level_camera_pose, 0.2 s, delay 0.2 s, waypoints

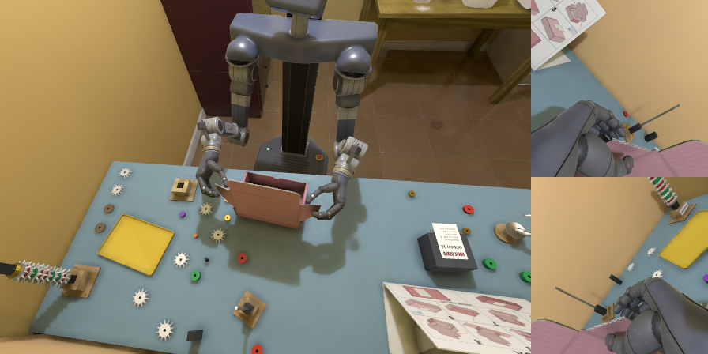R -187 687 348, 64 14 -76, -77 19 -61, 28, tips 15 25 125, 21 68 125, 4 68 125, -12 69 122, -27 70 109. L 107 687 277, -92 14 -38, -40 -19 90, 27, tips 15 -26 124, 21 -68 125, 4 -68 125, -13 -69 122, -28 -70 109. Base. Camera 1641, -5 87 49, 100 6 0
R453672337564514424423519439028t500500500i500500500m500500500r500500500l500500500 L527672319408514462460481590027t500500500i500500500m500500500r500500500l500500500 B500500500

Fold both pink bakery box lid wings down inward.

R453672337564514424423519439018t500507499i500496500m500495500r500495500l500495500 L527672319409514462460481590018t500495500i500504500m500505500r500506500l500505500 B500499500
